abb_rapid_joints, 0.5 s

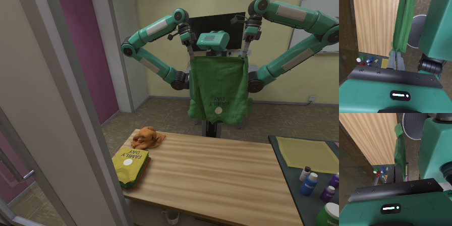R joints 152 46 -85 117 -33 90 -8, 277 -115 1300, 15 31 -94, -99 -1 -15, 2. L joints 163 45 -97 116 -30 94 164, 275 142 1304, 17 -18 -97, -98 4 -17, 4. Torso joints 542. Base. Camera 1183 34 1458, -83 -28 -48, -28 96 -7
T_ROB_R: MoveAbsJ [151.7,45.7,-84.7,117.0,-32.8,89.8,-7.6], vmax, fine, tool0;
T_ROB_R: g_MoveTo 1.9;
T_ROB_L: MoveAbsJ [162.8,45.2,-96.7,115.8,-30.1,94.1,163.8], vmax, fine, tool0;
T_ROB_L: g_MoveTo 3.7;
Set_torso [541.8];
Set_base [0.0,0.0,0.0];

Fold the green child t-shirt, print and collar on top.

T_ROB_R: MoveAbsJ [150.3,48.0,-83.9,125.3,-34.5,84.9,-4.3], vmax, fine, tool0;
T_ROB_R: g_MoveTo 0.0;
T_ROB_L: MoveAbsJ [161.0,48.0,-95.2,124.1,-31.3,89.7,167.5], vmax, fine, tool0;
T_ROB_L: g_MoveTo 0.0;
Set_base [0.0,-0.1,0.0];
